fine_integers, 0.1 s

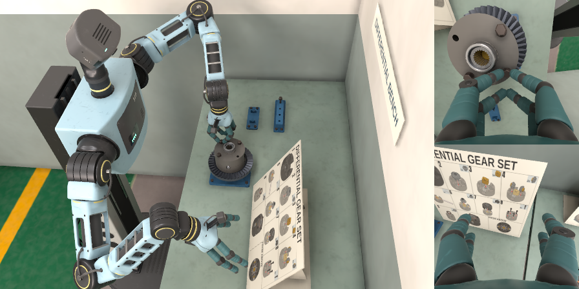R 469 -341 260, 69 19 -70, 27 -96 0, 112, tips 18 -66 131, 19 65 131, -19 65 132, -19 -66 131. L 363 140 136, 1 0 -100, -99 13 -1, 8, tips 19 12 130, 19 -12 131, -19 -6 128, -19 6 128. Base. Camera 576 -836 1223, -16 64 -75, 99 14 -8
46883,-34098,25951,-27804,-3751,-11640,11170,1846,-6550,13123,1857,6549,13098,-1857,6532,13157,-1857,-6578,13122,36255,13952,13639,-20703,23588,-65,757,1873,1217,13046,1857,-1159,13063,-1857,-634,12816,-1857,596,12808,0,0,0

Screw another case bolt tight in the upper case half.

46895,-34050,25970,-27818,-3764,-11638,11119,1839,-6566,13118,1857,6519,13093,-1857,6520,13150,-1857,-6561,13122,37362,13663,13506,-11629,29113,44,0,1822,253,12658,1857,248,12460,-1857,-20,12522,-1857,30,12541,9,3,-2
